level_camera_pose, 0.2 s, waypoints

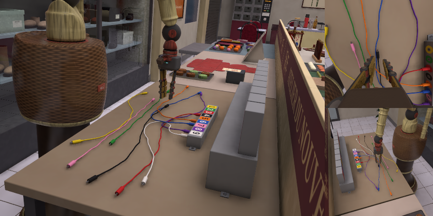R 49 418 1361, 0 100 0, 87 0 -49, 26. Base. Camera 486, 2 34 94, 100 -7 0
R512604590500600500587500451026 B500500500

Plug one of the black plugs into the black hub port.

R512607591500600500589500454026
